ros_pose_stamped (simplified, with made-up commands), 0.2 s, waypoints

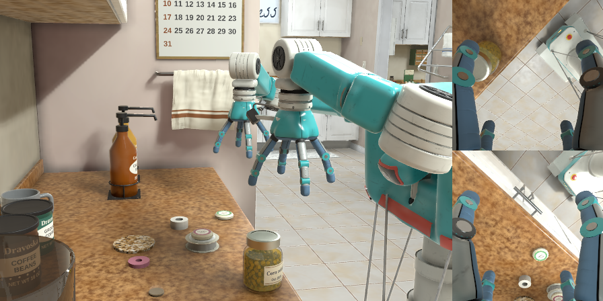R 432 -259 146, 0 0 -100, 0 100 0, 126, tips 0 -73 123, 72 0 123, 0 72 123, -72 0 123. L 424 146 171, 0 0 -100, 0 -100 0, 126, tips 0 73 123, 73 0 123, 0 -73 123, -73 0 123. Camera 681 956 395, -16 -97 -20, -99 16 1
right_pose: {position: {x: 0.4323, y: -0.2591, z: 0.1458}, orientation: {x: 0.000, y: -1.000, z: 0.000, w: 0.001}}
right_gripper: {position: 0.1261}
right_thumb: {thumb_x: 0.0000, thumb_y: -0.0725, thumb_z: 0.1232}
right_index: {index_x: 0.0724, index_y: 0.0000, index_z: 0.1233}
right_middle: {middle_x: 0.0000, middle_y: 0.0724, middle_z: 0.1233}
right_ring: {ring_x: -0.0724, ring_y: 0.0000, ring_z: 0.1233}
left_pose: {position: {x: 0.4243, y: 0.1459, z: 0.1710}, orientation: {x: 1.000, y: 0.000, z: 0.000, w: 0.000}}
left_gripper: {position: 0.1261}
left_thumb: {thumb_x: 0.0000, thumb_y: 0.0727, thumb_z: 0.1231}
left_index: {index_x: 0.0728, index_y: 0.0000, index_z: 0.1231}
left_middle: {middle_x: 0.0000, middle_y: -0.0728, middle_z: 0.1231}
left_ring: {ring_x: -0.0728, ring_y: 0.0000, ring_z: 0.1231}

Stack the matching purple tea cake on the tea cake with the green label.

right_pose: {position: {x: 0.4318, y: -0.2590, z: 0.1435}, orientation: {x: 0.000, y: -1.000, z: 0.000, w: 0.002}}
left_pose: {position: {x: 0.4241, y: 0.1458, z: 0.1690}, orientation: {x: 1.000, y: 0.000, z: -0.001, w: 0.000}}
